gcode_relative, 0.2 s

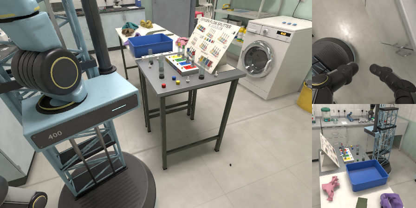R 473 -124 1001, 10 10 -99, 71 -71 0, 22, tips 0 -23 176, 30 124 157, 0 22 178, -30 125 157. Base. Camera 623 9 1290, -67 44 -60, 58 81 -5

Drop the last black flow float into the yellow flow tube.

G91 G1 X-0.3 Y0.6 Z-0.3 A0.0 B0.0 C0.0 S22.0
M100 (base) 11.5 0.5 5.8
